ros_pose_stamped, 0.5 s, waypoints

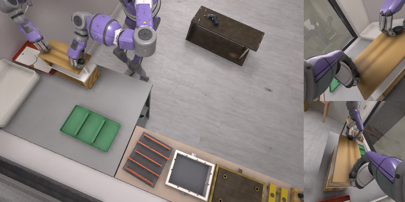R 551 -74 988, -1 -1 -100, 16 99 -2, 24, tips 15 29 124, 21 67 125, 4 68 125, -13 65 121. L 485 140 988, -1 0 -100, -100 -6 1, 25, tips 16 -28 124, 21 -67 125, 4 -69 125, -13 -65 122. Base. Camera 621 741 1721, -28 -22 -94, -67 74 3
right_pose: {position: {x: 0.5514, y: -0.0739, z: 0.9877}, orientation: {x: -0.080, y: -0.997, z: 0.008, w: 0.003}}
right_gripper: {position: 0.0242}
right_thumb: {thumb_x: 0.0151, thumb_y: 0.0286, thumb_z: 0.1237}
right_index: {index_x: 0.0212, index_y: 0.0674, index_z: 0.1250}
right_middle: {middle_x: 0.0039, middle_y: 0.0681, middle_z: 0.1249}
right_ring: {ring_x: -0.0126, ring_y: 0.0646, ring_z: 0.1212}
left_pose: {position: {x: 0.4853, y: 0.1400, z: 0.9877}, orientation: {x: 0.727, y: -0.687, z: -0.003, w: 0.003}}
left_gripper: {position: 0.0252}
left_thumb: {thumb_x: 0.0160, thumb_y: -0.0277, thumb_z: 0.1238}
left_index: {index_x: 0.0207, index_y: -0.0672, index_z: 0.1250}
left_middle: {middle_x: 0.0037, middle_y: -0.0686, middle_z: 0.1250}
left_ring: {ring_x: -0.0129, ring_y: -0.0653, ring_z: 0.1220}
base: {forward: 0.0000, left: 0.0000, turn_left: 0.000}

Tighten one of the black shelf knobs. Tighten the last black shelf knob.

right_pose: {position: {x: 0.5520, y: -0.0705, z: 0.9882}, orientation: {x: -0.515, y: -0.857, z: 0.003, w: 0.001}}
right_gripper: {position: 0.0077}
right_thumb: {thumb_x: 0.0167, thumb_y: 0.0458, thumb_z: 0.1189}
right_index: {index_x: 0.0207, index_y: 0.0558, index_z: 0.1219}
right_middle: {middle_x: 0.0046, middle_y: 0.0598, middle_z: 0.1229}
right_ring: {ring_x: -0.0126, ring_y: 0.0614, ring_z: 0.1212}
left_pose: {position: {x: 0.4846, y: 0.1416, z: 0.9879}, orientation: {x: 0.345, y: -0.938, z: -0.001, w: 0.002}}
left_gripper: {position: 0.0082}
left_thumb: {thumb_x: 0.0167, thumb_y: -0.0455, thumb_z: 0.1181}
left_index: {index_x: 0.0208, index_y: -0.0552, index_z: 0.1221}
left_middle: {middle_x: 0.0041, middle_y: -0.0626, middle_z: 0.1231}
left_ring: {ring_x: -0.0129, ring_y: -0.0630, ring_z: 0.1220}
